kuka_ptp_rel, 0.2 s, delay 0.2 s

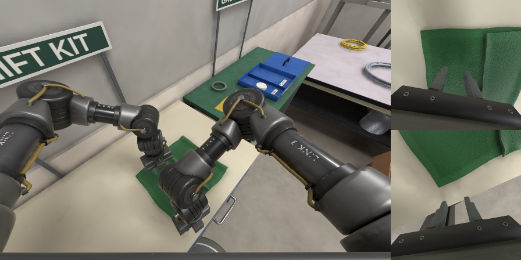R joints 80 -16 -117 119 -73 -18 10, 239 10 910, -4 -3 -100, 57 -82 0, 40. L joints 82 20 -112 106 -69 -13 29, 444 149 909, 0 0 -100, 56 -83 0, 40. Torso joints 857. Base. Head 0 50. Camera 127 1 1549, 64 0 -77, 0 -100 0

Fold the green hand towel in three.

R: PTP_REL {A1 0.00, A2 0.14, A3 0.00, A4 -0.04, A5 0.07, A6 0.01, A7 -0.20}
L: PTP_REL {A1 -0.02, A2 -0.08, A3 0.00, A4 -0.22, A5 0.02, A6 0.10, A7 -0.13}
SET_base({forward -2.0, left -0.1, turn_left 4.38})
